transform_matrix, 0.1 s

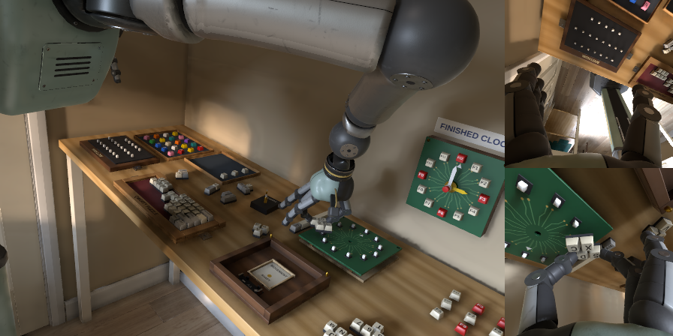R 450 -431 888, 28 18 -94, -47 88 2, 29, tips 0 -25 145, 23 78 145, 0 22 146, -23 87 141. L 476 320 1083, 0 0 -100, 0 -100 0, 126, tips 0 76 145, 23 -74 147, 0 -74 147, -23 -74 147. Base. Camera -318 -627 1317, 82 41 -39, 49 -86 12
right matrix: -0.834 -0.474 0.282 0.450 -0.440 0.880 0.178 -0.431 -0.333 0.025 -0.943 0.888; gripper: 0.029; thumb: 0.000 -0.025 0.145; index: 0.023 0.078 0.145; middle: 0.000 0.022 0.146; ring: -0.023 0.087 0.141
left matrix: 1.000 0.000 -0.002 0.476 0.000 -1.000 0.001 0.320 -0.002 -0.001 -1.000 1.083; gripper: 0.126; thumb: 0.000 0.076 0.145; index: 0.023 -0.074 0.147; middle: 0.000 -0.074 0.147; ring: -0.023 -0.074 0.147
base: 0.000 0.000 0.000

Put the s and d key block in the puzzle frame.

right matrix: -0.869 -0.388 0.306 0.443 -0.356 0.921 0.159 -0.377 -0.343 0.030 -0.939 0.888; gripper: 0.015; thumb: 0.000 -0.018 0.142; middle: 0.000 0.010 0.142
left matrix: 1.000 0.000 -0.003 0.476 0.000 -1.000 0.000 0.320 -0.003 0.000 -1.000 1.083
